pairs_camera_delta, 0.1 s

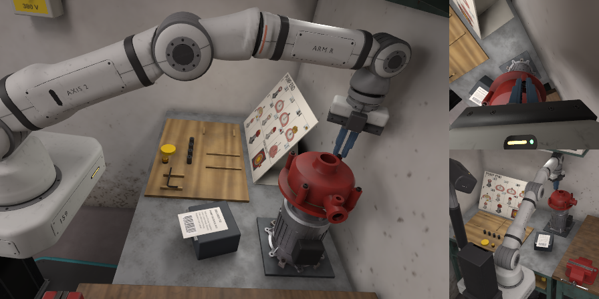R 275 2 645, -11 81 58, 91 31 -26, 8. Base. Camera 637, 11 -81 -58

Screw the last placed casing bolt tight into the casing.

position x=+3 y=+1 z=-1 rotation rx=-3.2 ry=+20.6 rz=+14.7 grip=-7
